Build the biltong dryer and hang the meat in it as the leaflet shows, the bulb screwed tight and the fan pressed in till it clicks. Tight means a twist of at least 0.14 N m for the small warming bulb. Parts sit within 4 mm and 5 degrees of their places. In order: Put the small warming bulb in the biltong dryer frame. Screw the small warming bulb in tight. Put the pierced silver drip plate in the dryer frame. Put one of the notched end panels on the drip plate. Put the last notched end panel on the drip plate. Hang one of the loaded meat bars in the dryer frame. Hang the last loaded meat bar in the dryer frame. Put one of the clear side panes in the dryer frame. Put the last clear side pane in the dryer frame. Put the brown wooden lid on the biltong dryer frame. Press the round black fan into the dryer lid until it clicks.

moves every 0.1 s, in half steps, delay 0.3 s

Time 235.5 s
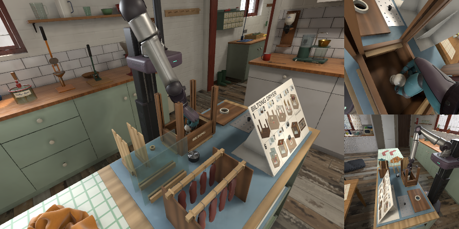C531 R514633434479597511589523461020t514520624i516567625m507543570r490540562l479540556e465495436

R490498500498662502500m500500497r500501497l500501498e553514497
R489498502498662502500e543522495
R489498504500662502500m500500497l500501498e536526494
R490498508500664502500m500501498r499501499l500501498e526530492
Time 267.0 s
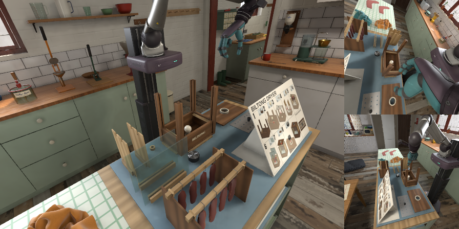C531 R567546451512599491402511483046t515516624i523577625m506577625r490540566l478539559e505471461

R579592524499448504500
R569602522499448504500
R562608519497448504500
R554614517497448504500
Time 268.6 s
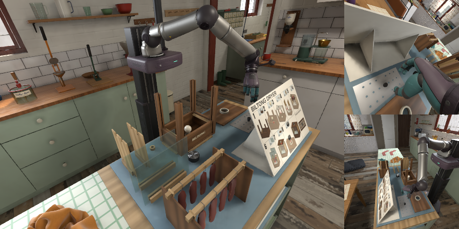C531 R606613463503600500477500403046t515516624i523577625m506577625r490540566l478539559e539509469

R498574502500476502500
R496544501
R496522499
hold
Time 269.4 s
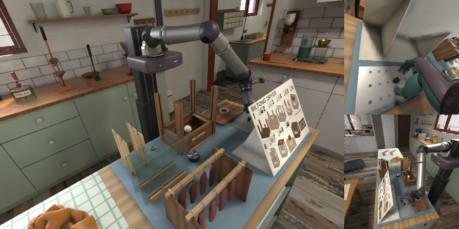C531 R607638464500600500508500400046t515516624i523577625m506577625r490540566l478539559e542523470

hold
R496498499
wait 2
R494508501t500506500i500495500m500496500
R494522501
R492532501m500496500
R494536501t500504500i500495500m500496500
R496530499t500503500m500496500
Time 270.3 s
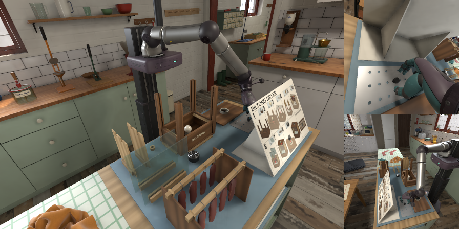C531 R606638463500600500508500400041t515518624i523575625m506575625r490540566l478539559e542524470

R496524499t500503500m500496500
R498514500t500503500i500498500m500498500
Rt501516496i499492498m500493498r500501498l501500498
Rt500505499i500497499m500498499r499500500l501500500
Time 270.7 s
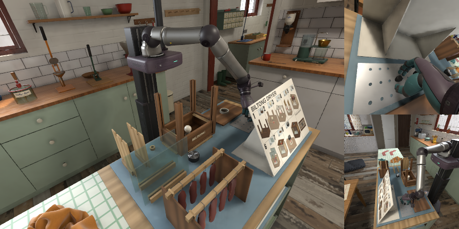C531 R606644464500600500508500400031t515523624i523569625m506570625r490540566l478539559e543528471

Rt501513496i500493498m500493498r500500498l500500498
Rt500492502i501504501m500503501r500500501l500500501
Rt500491502l500500501
Rt500489503i500505502m500504502
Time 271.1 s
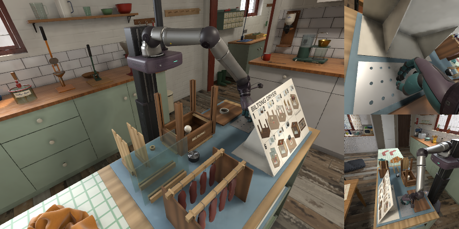C531 R606645463500600500508500400017t515532622i523564624m506565624r490540565l479539558e543529471

Rt500496501i500502501
Rt500506500i500495500m500496500
Rt500509499i500493499m500495500
R498498502i500493500m500495500
Rt500505500i500495500m500495500
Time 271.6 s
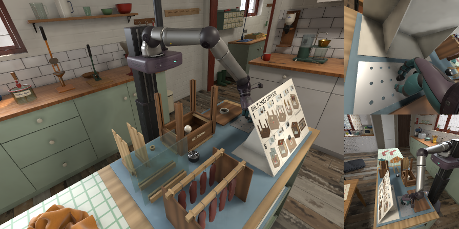C531 R606645463500600500508500400030t515523625i524569626m506568625r490540566l479539559e543529471

Ri500501500m500496500
Rt500503500i500501499
Rt501514495i498490497m500494497r500500499l500500499
Rt503526488i497483494m499488493r500500497l500500497
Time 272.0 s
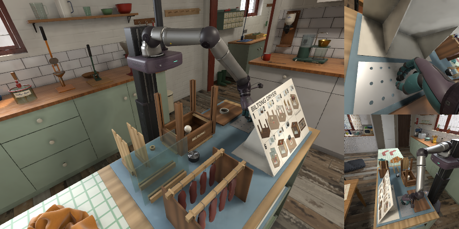C531 R606645463500600500508500400015t515532624i524562626m506562625r490540566l479539559e543529471

Rt502522491i498485496m499490495l501500497
Rt502519493r500500497
Rt502518493r500500497l501501498
Rt502517494i498488496m501495498l501501498
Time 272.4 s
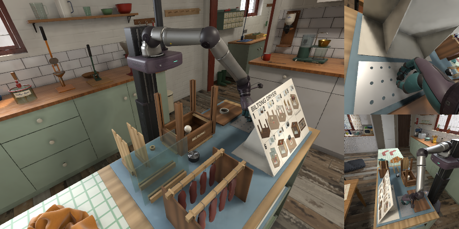C531 R606646464500600500508500400010t515535624i524561625m506559625r490540565l479539559e543529471

Rt502514495i498489497m501496498r500500497l500500498
Rt502512496i498490497m500497499r500500497l500500498
Rt502510496i497491497m500498499l500500498
Rt501509497i497492497m500499499r500501497l500501498
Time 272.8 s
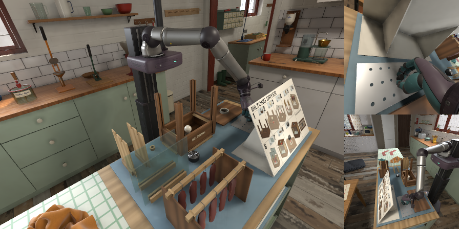C531 R606646464500600500508500400007t515536623i525560625m505557624r490540561l479540555e543529471

Rt501507498i498493498m500500499l500501498
R496496499t502508498
R496486499t502510497m500498499r499501499l500501499
R498474500i498492498m500497499
R498458500r499501499
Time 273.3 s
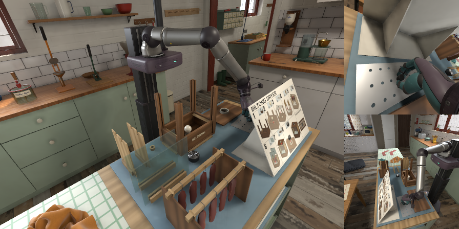C531 R606646464500600500508500400009t514535623i524560625m506558624r490541557l479541552e543529471

R498448500i498492497r500502499
R496448499
R496456499
R496470501t503512496i498490497
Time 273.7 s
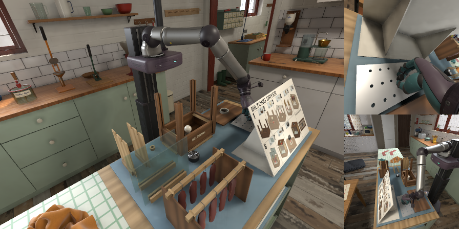C531 R606643464500600500508500400009t515535624i524560626m506558624r490542556l478542551e543527471

Rt503514495i498489496m500496498
Rt503515495
Ri498488496m500495498
hold
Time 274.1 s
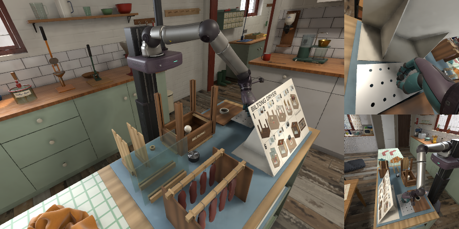C531 R606636463500600500508500400009t515535624i524560626m506558624r490543556l478542551e542522470

hold
R498482500502500500500
R496464499t502514496m500497499
R496436497504500501500
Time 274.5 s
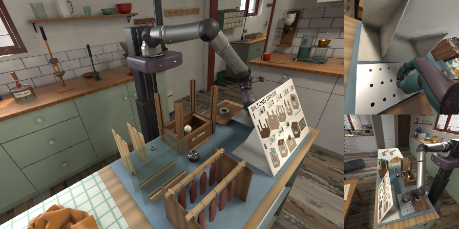C531 R606635464500600500508500400008t515535623i524560626m506557624r490543556l478542551e542521470

R492412497504500503500t502512496i498489496
R487388496505502505500t503510497i498490497m500498499
R481370495507502505500t503509497i498491497m500499499
R473360493509502506500t503508498
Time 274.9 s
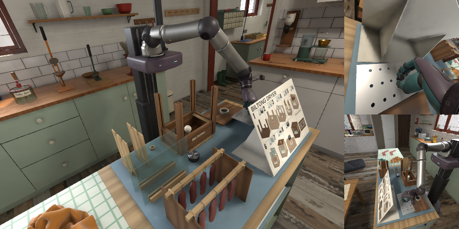C531 R606632464500600501508501400008t515535624i524560626m506557625r490543556l478542551e541518469

R463356490509502506500t502507498i498492497
R453358488509502506500t502506498m501500500
R444362484509502508500
R432368480509502508500t502508498e417410475
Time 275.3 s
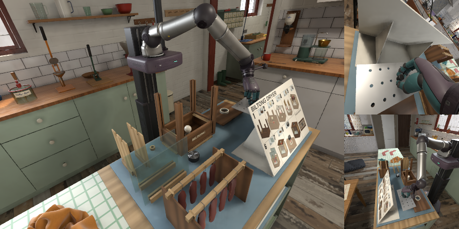C531 R604613463497600504507504400009t515535624i525560626m506557625r490543556l478542551e535504465

R423374476509500508500t502511497i498491497m500498499
R413380475509500506500t502513496i498490497m499497499
R404388471509500506500
R396398468509502506500t503511497
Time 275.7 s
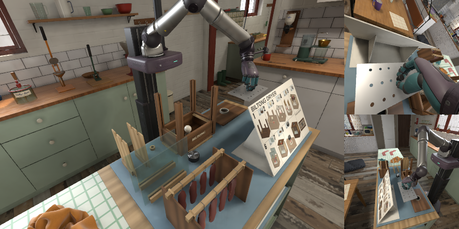C531 R596592461494599509506509401010t515534624i524559625m507558625r490543556l478542551e524489462

R388408464509502508500t503510497i498491497m500498499
R381420461509502508500t503509497i498492497
R375428460509502508500t502508498m500499500
R369440457509502508500t502507498i498493498
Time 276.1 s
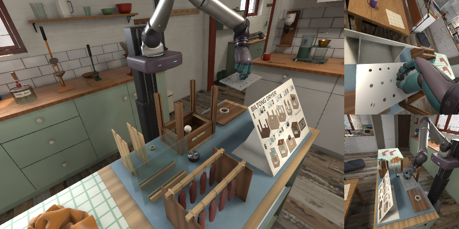C531 R582574456491599513505514401009t515534624i524559626m506558625r490543556l478542551e507475459

R365448456509502508500
R362460454509502508500m500500499
R362468454509502506500t502507498
R360480453509502506500t502506499i499494498
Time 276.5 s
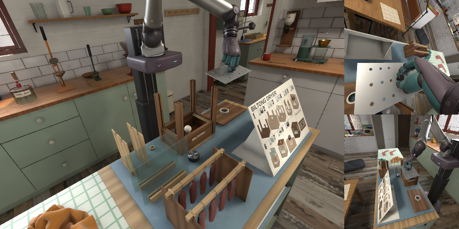C531 R564562450488598518504519402010t515534624i524559626m506558625r490543556l478542551e488464461

R360490453509502506500t502507498i499493498e396476537
R360502453509500508500t502509497m500498499e405484532
R366514454507500507500e416494526
R383532461507500507500m500498500e435502511
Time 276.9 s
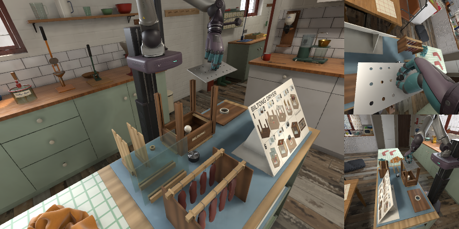C531 R542557443485596523502523403010t516534624i524560626m506558625r490543556l478542551e470456466

R404546469507502505500t501510497i498491497
R436550481t501511497m500497499
R465546490
R484530497t502509498m500498499
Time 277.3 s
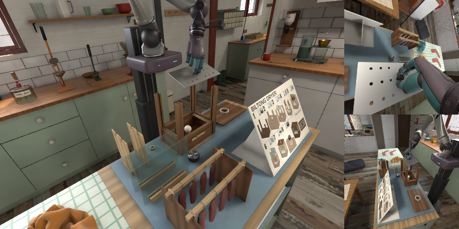C531 R521558436482595527501528404010t516534624i524560626m506558625r490543556l478542551e456455471

Rt502508498i498492497m500499499
Rt502507498
Rt502506499i499493498
Rm501500500
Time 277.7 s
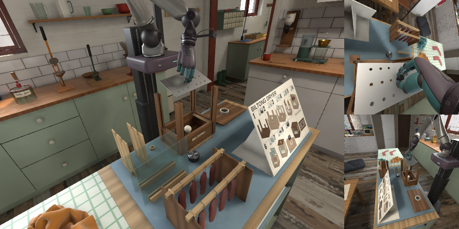C531 R514566433481594530500530405010t515534624i524560626m506558625r490543556l478542551e453457468

Rt501508498m500499500
Rt501507498
Rt501505498i498495498m500500499r500499501l500500501
Rt501503499i499496499r500499502l501499502
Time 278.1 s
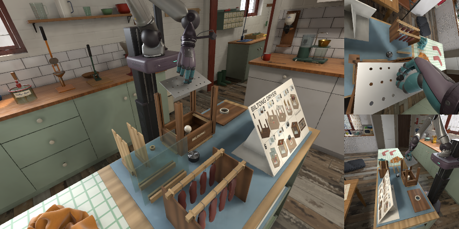C531 R513567433481594529500530405010t516533625i524559626m506558625r490543556l478542551e453457468

Rt501502499r500499503l501499503
Rt501505499m500499500r500499503
Rt501510497i498493498m500496499r500500501l500500501
Rt502513496i498493497r500500499l500500499
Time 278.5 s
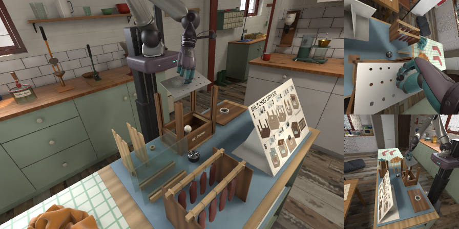C531 R513567433480594529500530405011t515533624i524560626m506559625r490543556l478542551e453457467

Rt502511497r500501498l500501498
R499498504t502509497r500501498
Rr500501498l500501498
Rt501510497i499492498
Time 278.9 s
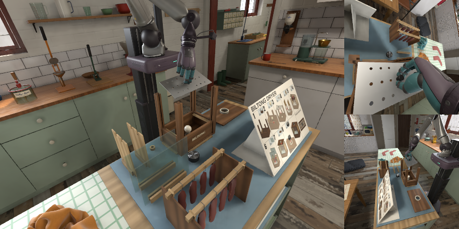C531 R513567433480594529500530405010t515534624i524560626m507559625r490542559l478541554e453457467

Rt501512496i498491497
Rt501513496i498490497m499496498
Ri498491497
Rt502512496
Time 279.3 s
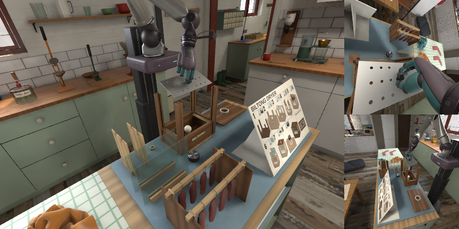C531 R514567433480594529500530405010t516534624i524560626m507558625r490543556l478542551e453457467

hold
R498502502500498502500
R498506502501496504500
R500512502503492507500
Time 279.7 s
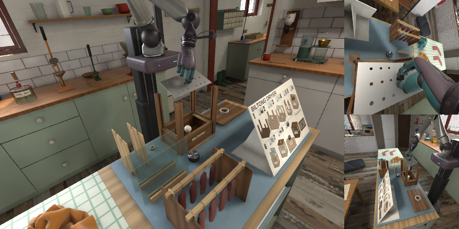C531 R514567433480594529500530405009t515534624i524560626m506558625r490543556l478542551e453457467

R500516502503492507500
R500526502503492507500
R498538502
R498560502
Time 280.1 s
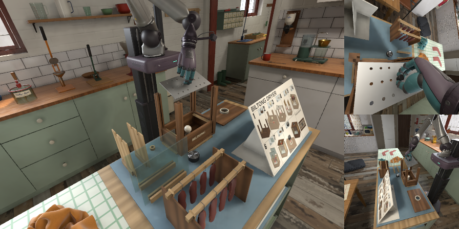C531 R513568433478593530501531405009t515534624i524560626m506558625r490543556l478542551e453458466

R498584502
R498604502
R498618502
R500626502
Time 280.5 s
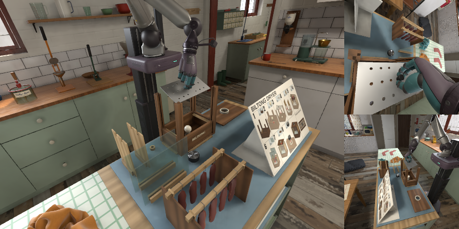C531 R513575433474592530503532405009t515534624i524560626m506558625r490543556l478542551e456461462

R499628504498500498500e539586428
R497622504491500492500e533582437
R493610507482500485500e523574449
R490594510473500479500e511568457
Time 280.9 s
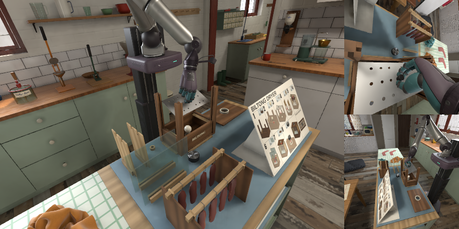C531 R513591433474592530503532405009t515534624i524560626m506558625r490543556l478542551e461471451

R490578512468500474500
R491560515465498470500i498490496m500497499
R494546513465498470500
R494532511468500472500
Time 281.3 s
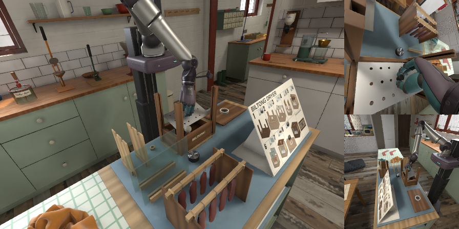C531 R513611433481596522505523403009t515534624i524560626m506558625r490543556l478542551e465483442

R496522510475500477500
R499512508483500483500t502514496i498489497m500497499
R499506506
hold
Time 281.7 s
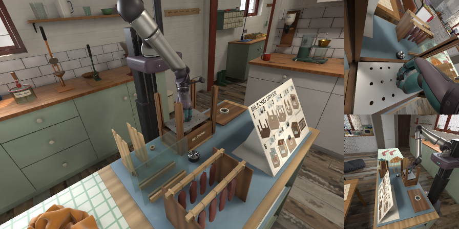C531 R512619434496600504507504400009t515534624i524559625m506558625r490543556l478542551e463494436

Rt502512497i498490497
Rt502509497i498492497m500499499
Rt501506498i499493498
Rt501504499i499495498m501500500
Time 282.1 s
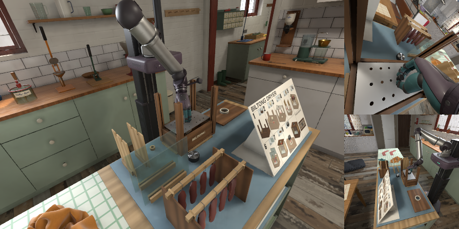C531 R512621434502600499508498400009t515534624i524559626m506558625r490543556l478542551e461500435

Rt501504499r500500501l501499501
Rt501505499
Rt501506498
Rm499499499l500500501
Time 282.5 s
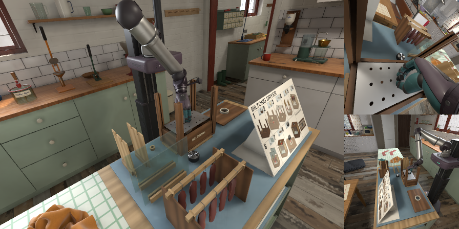C531 R512621434502600499508498400010t515533624i524559626m506558625r490543556l478542551e461500434

R500500502502500500500
R500504500t502508498i499494498
R500510500504502503500t502512497i499493498m500497499l500500499
R500518500504502503500t503515495i498491497m500496498r499500499
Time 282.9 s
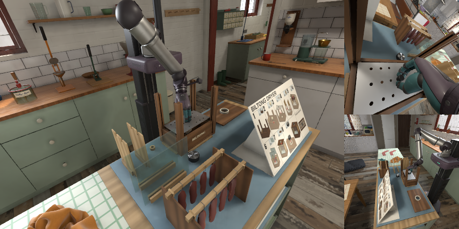C531 R512621434502600499508499400011t515533624i524559626m506559625r490543557l478541552e461500434

R500522500l500501499
R500522500t502513496m500496499e501526492
R500518502t502511497r500500499
Rm500497499
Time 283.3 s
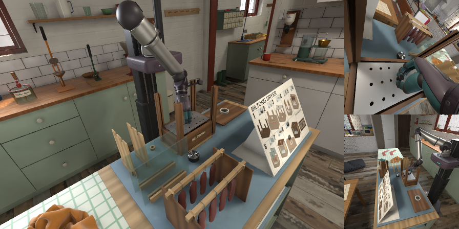C531 R512623434501600501507501400009t515534624i524560626m506558625r490543557l478541552e461500434

Rt502510497i499491497
Rt502509498i499493498m500499500
Rt502508498
Rt501507498i499494498
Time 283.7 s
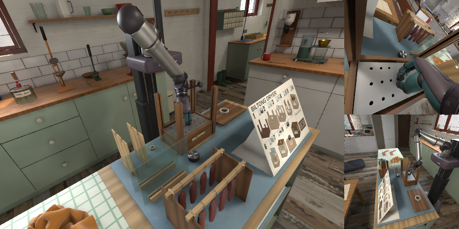C531 R512626434500600501507501400010t515534624i524559626m506557625r490543556l478542551e462504433

Rt501505499m500500499r500500501
Rt501504499i499496499r500499502l501499501
Rt500503499r500499503l501499502
Rr500499503l501499503
R500500502t501506499
Rt501503499i500498499r500499500l500499500
Rt500501500i500501500r500500498l500500498
Rt500498500i500502500m500502500
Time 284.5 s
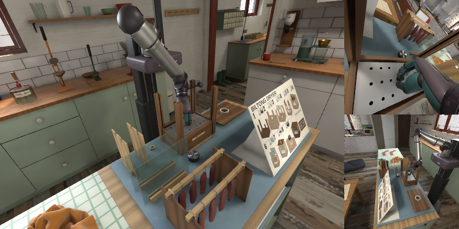C531 R512625434500600501507501400011t515533624i524559626m506559625r490542558l478541553e462504433

Rt500495500i500504500m500505500l500501499
Rt500489500i500512500m500512500r500500502l500500501
Rt500486499i500515499m500512500r500498503
Rt500488499i500514499r500499506l501498505
Rt500496500i499509499m500503500
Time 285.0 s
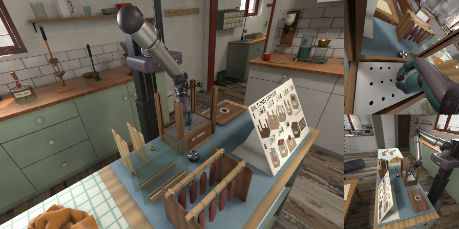C531 R512626434500600501507501400013t515532625i524560626m506560625r490541558l478541552e462504433

Rt500502500i500500501r500500504
Rt500504501i500496501l500500502
Ri500495501r500500502l500500502
Ri500496500
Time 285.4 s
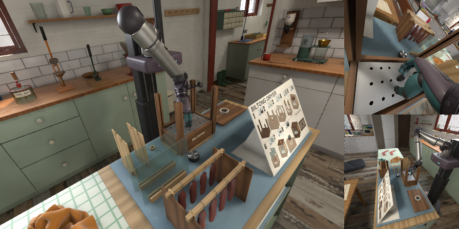C531 R512626434500600501507501400041t515518624i524576624m506572625r490540563l479539556e462504433

Ri500497500
hold
R500492502i500498500
R500474502
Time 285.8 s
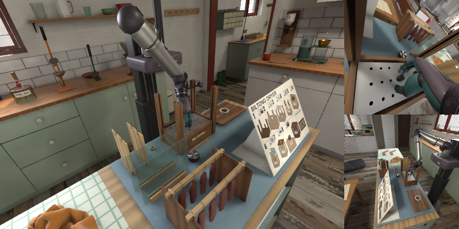C531 R512626434500600501507501400035t515522625i524572626m506572625r490540566l479539559e462504433

R498442500500504500500
R494408497500512500500i500501500e486408536
R489382494500520500500e479384553
R478368486500528500500e472368570
R466366476500532500500e465362585
